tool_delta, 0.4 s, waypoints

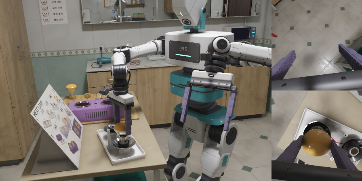R -77 502 1035, 0 100 0, -57 0 82, 78. L 204 356 754, -27 86 -43, -85 0 53, 128. Base. Camera 625, -1 30 95, 100 4 0

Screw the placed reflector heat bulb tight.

R500500500500500599494 L500500500 B500500500
